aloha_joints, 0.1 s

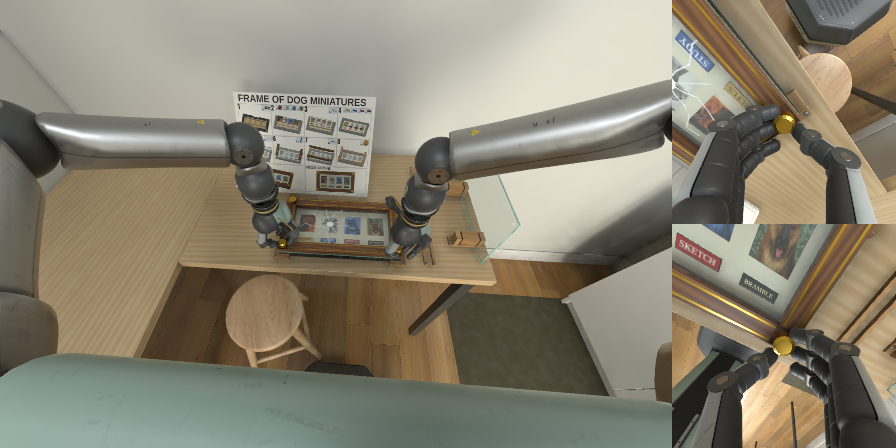R joints 106 26 -127 112 -58 3 -133, 468 -142 57, 1 -1 -100, 57 -82 1, 14, tips 0 -16 144, 23 15 147, 0 15 146, -23 13 146. L joints 93 40 -109 110 -71 -4 117, 482 184 57, 2 -2 -100, -74 68 -3, 17, tips 0 17 145, 23 -14 145, 0 -17 147, -23 -10 145. Torso joints 711. Base. Head 4 54. Camera 128 6 647, 58 4 -82, 7 -100 0
[1.628, 0.693, -1.902, 1.917, -1.248, -0.074, 2.035, 0.13, 0.000, 0.017, 0.145, 0.023, -0.014, 0.145, 0.000, -0.017, 0.147, -0.023, -0.010, 0.145, 1.855, 0.461, -2.214, 1.952, -1.012, 0.044, -2.324, 0.11, 0.000, -0.016, 0.144, 0.023, 0.015, 0.147, 0.000, 0.015, 0.146, -0.023, 0.013, 0.146, 0.711, 0.000, 0.000, 0.000, 0.070, 0.951]

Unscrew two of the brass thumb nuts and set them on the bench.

[1.629, 0.686, -1.903, 1.915, -1.246, -0.071, 2.004, 0.14, 0.000, 0.018, 0.145, 0.023, -0.016, 0.145, 0.000, -0.017, 0.147, -0.023, -0.012, 0.145, 1.851, 0.457, -2.210, 1.945, -1.015, 0.045, -2.299, 0.12, 0.000, -0.017, 0.144, 0.023, 0.016, 0.146, 0.000, 0.016, 0.146, -0.023, 0.013, 0.146, 0.710, 0.000, 0.000, 0.000, 0.068, 0.950]
